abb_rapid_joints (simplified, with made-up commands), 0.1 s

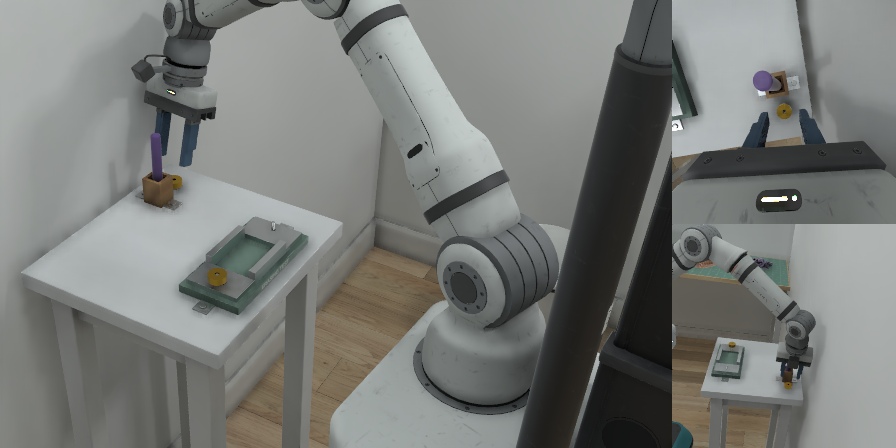R joints 14 42 80 16 63 67, 668 -100 63, -1 26 -97, 100 0 0, 43. Torso joints 404. Base. Camera -211 815 803, 43 -70 -57, -83 -55 5
MoveAbsJ [14.5,42.1,80.4,16.2,62.6,67.2], v10, fine, tool0;
g_MoveTo 43.2;
Set_torso [404.0];
Set_base [0.0,0.0,0.0];

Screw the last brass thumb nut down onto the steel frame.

MoveAbsJ [14.7,42.4,81.7,16.8,60.4,69.5], v60, fine, tool0;
